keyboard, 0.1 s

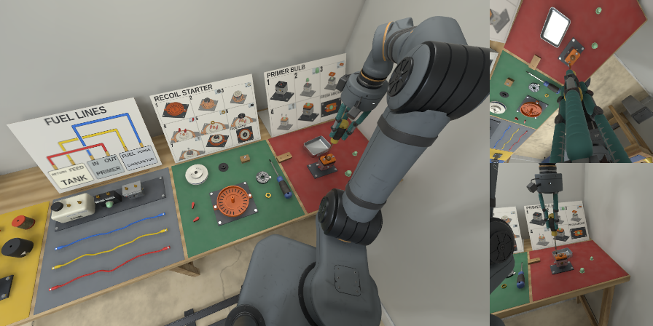R 324 522 460, 0 100 0, 98 0 20, 31. Camera 771, 0 84 54, 100 0 0

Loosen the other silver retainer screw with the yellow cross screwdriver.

> d1 w1 e13 x16
